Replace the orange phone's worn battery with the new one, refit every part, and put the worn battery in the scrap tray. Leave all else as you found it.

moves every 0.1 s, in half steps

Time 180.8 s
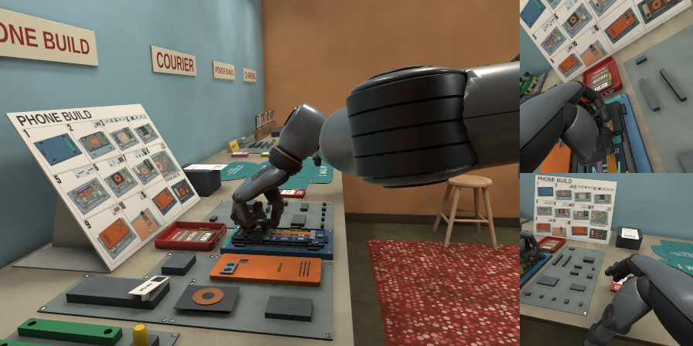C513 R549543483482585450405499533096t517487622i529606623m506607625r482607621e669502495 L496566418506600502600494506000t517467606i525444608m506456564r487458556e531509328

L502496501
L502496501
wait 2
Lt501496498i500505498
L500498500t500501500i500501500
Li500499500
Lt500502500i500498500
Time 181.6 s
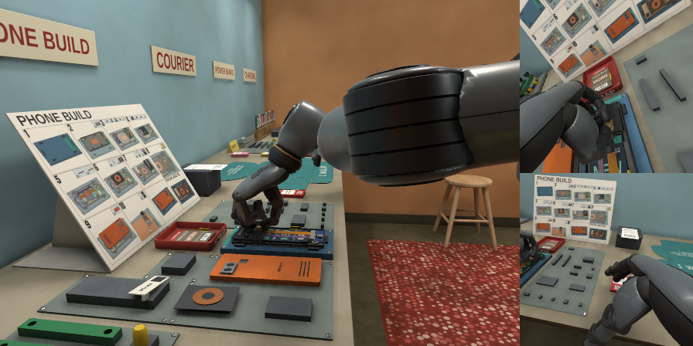C513 R549543483482585450405499533096t517487622i529606623m506607625r482607621e669502495 L496565418507600501600493506000t517466608i525444609m506456564r487458556e530509328

Lt500503500i500497500
Lt500502500i500496500m500501504r500501504
Lm500501507r500501505
Lm500501507r500501505
Lm500500506r500501506
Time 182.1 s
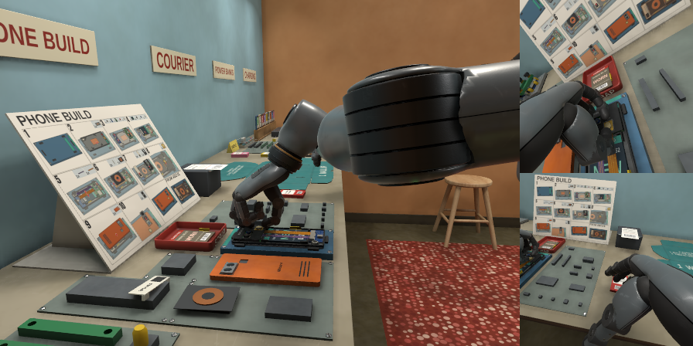C513 R549543483482585450405499533096t517487622i529606623m506607625r482607621e669502495 L497565418507600501600493506003t517468608i525439609m506457570r487459561e530509328

Lt501500500m500499504r500501505
L500492500m500499503
L500480500r500500502
L500476500
hold
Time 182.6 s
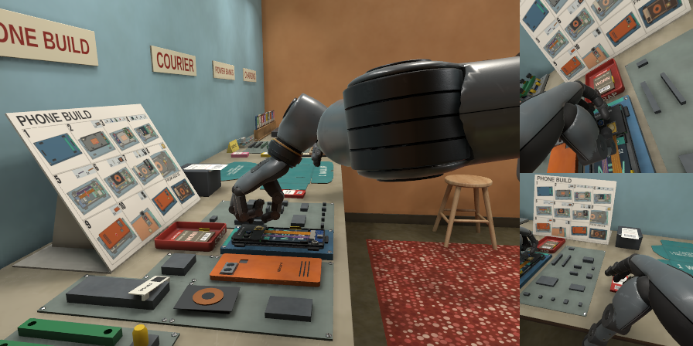C513 R549543483482585450405499533096t517487622i529606623m506607625r482607621e669502495 L496562418507600501600493506004t517468608i525439609m506456574r487460567e530508328

hold
hold
L490492487499502502500t500502500i500497500
L478484469497502503500t500508500i501492500e501482472
L459486446497502503500e502482460
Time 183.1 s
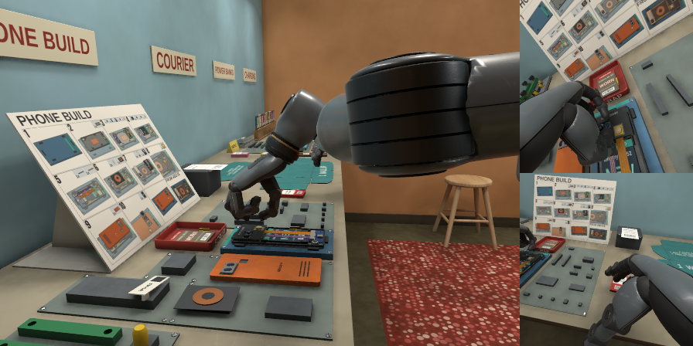C513 R549543483482585450405499533096t517487622i529606623m506607625r482607621e669502495 L494560415505600500600495505008t517471608i526436609m506456574r487460567e530506325

L447492428494504504500e504488448
L439496418493506506500e507486440
L438498416493506506500
L436496415493504506500
L438500416493504506500
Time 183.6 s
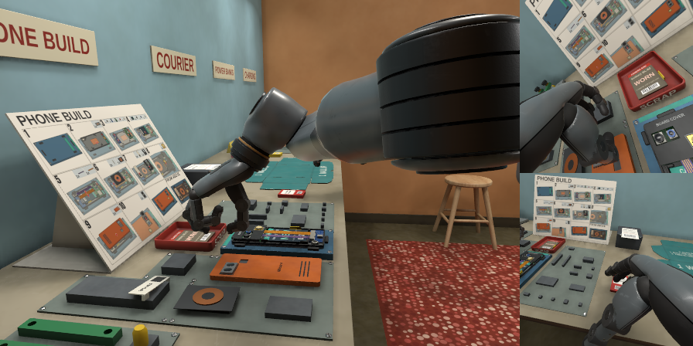C513 R549543483482585450405499533096t517487622i529606623m506607625r482607621e669502495 L478559393501600494600499501016t517476608i526431609m506456574r487460567e533503310

L436502415495506507500
L436506415495506507500e517492453
L439508418493504506500e513490462
L446514426493504506500
L461524447
